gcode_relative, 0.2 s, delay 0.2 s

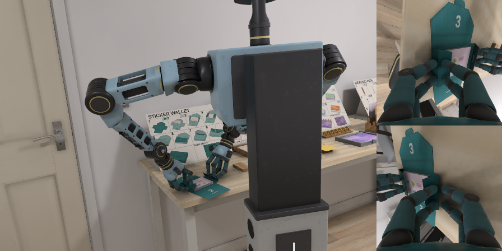R 376 112 820, -31 52 -80, 41 -69 -60, 6, tips 19 -11 131, 19 11 131, -19 11 131, -19 -11 131. L 295 247 825, 29 -49 -82, 42 -70 57, 7, tips 19 12 131, 19 -12 131, -19 -12 131, -19 12 131. Base. Camera -906 363 1350, 97 -12 -22, -14 -99 -8

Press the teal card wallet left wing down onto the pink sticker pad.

T1 G91 G1 X-1.0 Y1.7 Z3.3 A0.0 B0.0 C0.0 S5.7
T1 M100 (thumb) 0.0 -1.1 -0.1
T2 G91 G1 X1.3 Y-1.8 Z-0.3 A0.0 B0.0 C0.0 S7.1
